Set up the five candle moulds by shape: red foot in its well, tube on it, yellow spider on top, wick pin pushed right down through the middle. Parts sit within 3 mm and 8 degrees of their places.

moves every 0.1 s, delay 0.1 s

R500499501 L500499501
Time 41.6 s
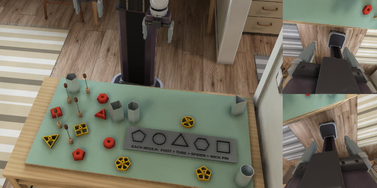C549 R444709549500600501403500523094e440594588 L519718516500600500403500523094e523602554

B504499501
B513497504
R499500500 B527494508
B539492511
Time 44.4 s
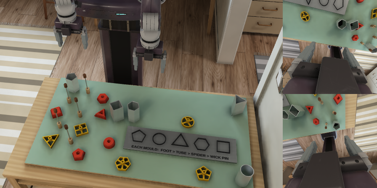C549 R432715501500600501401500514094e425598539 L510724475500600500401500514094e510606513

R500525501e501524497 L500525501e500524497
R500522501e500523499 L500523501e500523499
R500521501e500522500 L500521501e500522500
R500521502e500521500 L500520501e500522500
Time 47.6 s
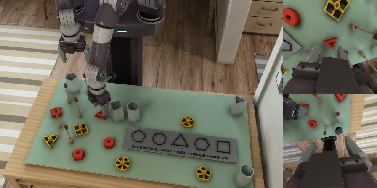C549 R432737501500600501401500514094e425621540 L459773463500600500435500576055e478657499

L500501501
hold
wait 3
L500498501
hold
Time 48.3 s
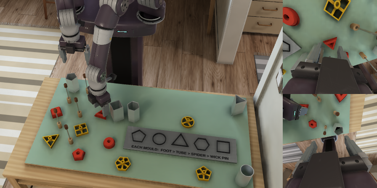C549 R432737501500600501401500514094e425621539 L459774463500600500435500576055e477658498

hold
hold
L501504500500501500500
L500509499
L500515499
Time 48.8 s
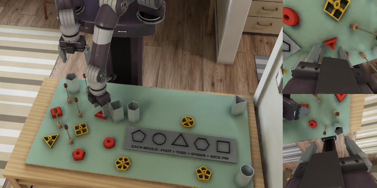C549 R432737501500600501401500514094e425621539 L459774463500600500435500576055e477659498

L500518500
L501515501
L500509501500500500460
L500504501500500500460
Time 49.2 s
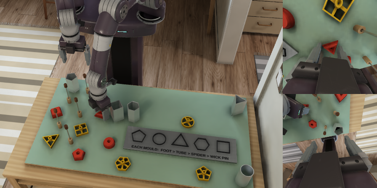C549 R432737501500600501401500514094e425621539 L459780463500600500436500577055e476664496

L500501501499500500460
L500501501499500500490
L500501501500500500490
L500501501500500500490
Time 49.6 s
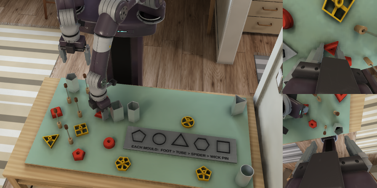C549 R432736501500600501401500514094e425621539 L459782463500600500436500577040e476665496

L500500501
L500495501
L501488501
L501474500
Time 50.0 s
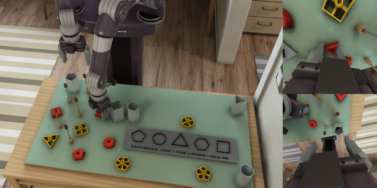C549 R432737501500600501401500514094e425621539 L459782463500600500436500577040e476665496

L502462501
L503453500
L506448499
L512449496501499500500
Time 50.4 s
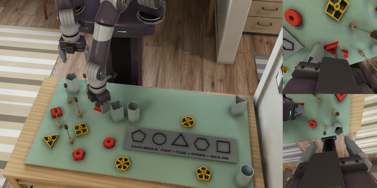C549 R432737501500600501401500514094e425621539 L459767463500600500436500577040e479654500

L519455493
L529472489500498500500
L537489485500497500500
L544503482500496500500
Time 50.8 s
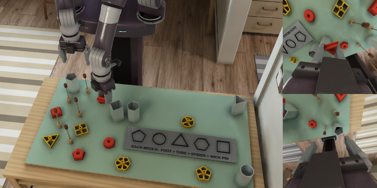C549 R432737501500600501401500514094e425621539 L467750459500600500434500576040e487642504

L547510480500496499500
L549513480500497499500
L550513480499497499500
L550513480499496499500
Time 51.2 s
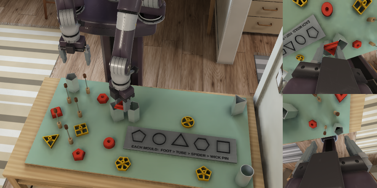C549 R432737501500600501401500514094e425621539 L486753451499600501431499572040e497645498

L549514480499496499500
L549514480499496499500
L549515480499496500500
L549516480500497500500
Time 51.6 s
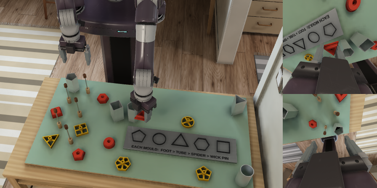C549 R433737501500600501401500514094e425621540 L507759442500600500427500568040e508652492

L549516480500497499500
L545517482499497499500
L541517483499497499500
L533517487499497499500
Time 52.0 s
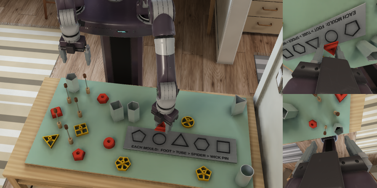C549 R433737501500600501401500514094e425621540 L527766434499600501424499565040e520663486

L525516490
L515513495
L506508498499499500500
L501504500
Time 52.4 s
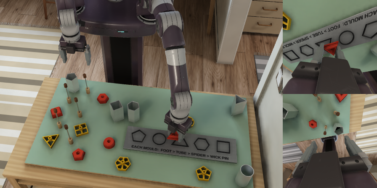C549 R433737501500600501401500514094e425621540 L538773429500600501422500563040e526673484

hold
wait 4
L499498501
L498498501
hold
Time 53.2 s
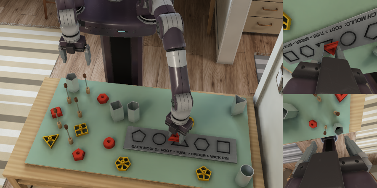C549 R433737501500600501401500514094e425621540 L538775429500600500422500562040e527675483

hold
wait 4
L505500501
L509501500
L512502500
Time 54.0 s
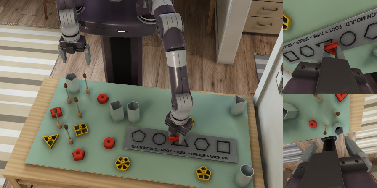C549 R433737501500600501401500514094e425621540 L539775429500600500422500562040e527675483

L511503500500499499500
L508503499
L505504500
L502505500
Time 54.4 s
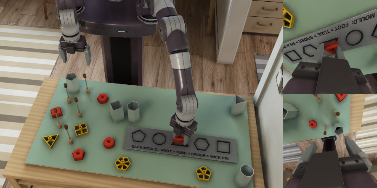C549 R433737501500600501401500514094e425621540 L543776429500600500421500561040e529678483

L500507501
L499507501
L499505501
L500502501
